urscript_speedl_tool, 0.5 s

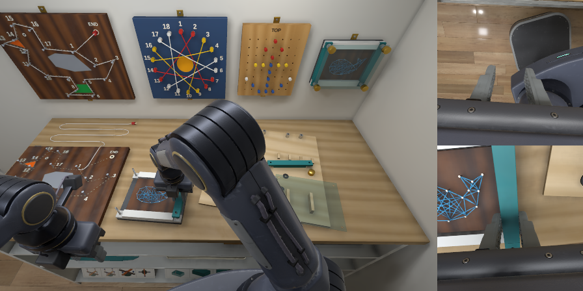R -130 636 354, 0 100 0, 100 0 -7, 23. L -271 482 134, 0 100 0, 100 0 -6, 40. Base. Head -16 47. Camera 703, 0 73 68, 100 0 0

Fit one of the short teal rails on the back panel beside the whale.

speedl(in_tool([0.001, 0.000, 0.009, 0.00, 0.00, 0.00]), a=5) # right
rq_move(224) # right
speedl(in_tool([0.000, 0.000, 0.000, 0.00, 0.00, 0.00]), a=5) # left
rq_move(161) # left
set_base([0.000, 0.000, 0.000])
set_head([0.00, 0.00])
